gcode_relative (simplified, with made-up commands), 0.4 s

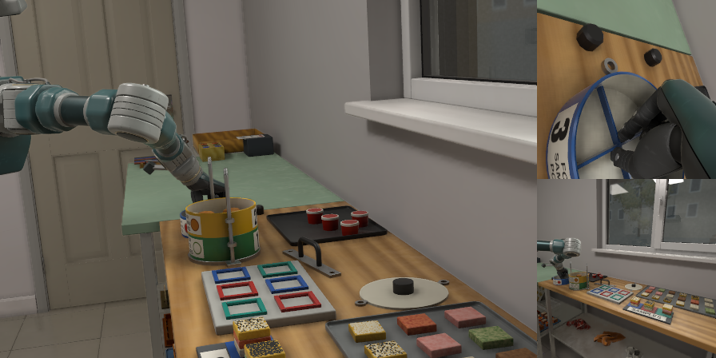R 426 -324 859, 2 -17 -99, 99 13 0, 2, tips 14 31 124, 17 51 125, 6 43 68, -10 40 60, -21 39 55. Base. Camera -713 -1540 1272, 73 66 -18, 66 -75 -7

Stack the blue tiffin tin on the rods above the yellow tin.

G91 G1 X-0.1 Y0.0 Z64.8 A0.0 B0.0 C0.0 S0.0
M100 (middle) 0.0 0.1 -2.8
M100 (ring) 0.1 0.8 -2.5
M100 (little) -0.6 1.1 -2.4
